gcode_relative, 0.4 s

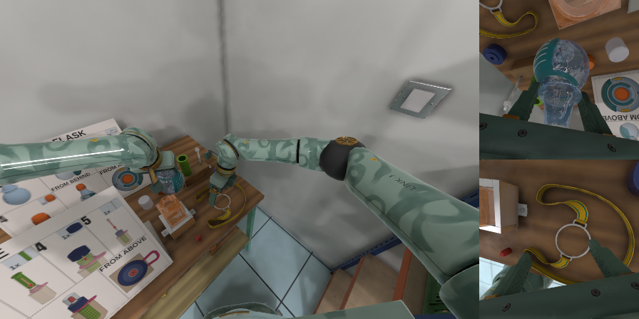R 485 29 872, -11 25 -96, 84 -50 -23, 88. L 536 204 970, 45 4 -89, -9 100 0, 59. Base. Camera 142 -9 1392, 70 -8 -71, -12 -99 0

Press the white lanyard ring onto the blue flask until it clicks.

T1 G91 G1 X1.5 Y-3.0 Z-1.3 A-12.1 B-4.3 C-24.1 S88.0
T2 G91 G1 X-0.3 Y0.2 Z-0.5 A0.0 B0.0 C-0.6 S50.8
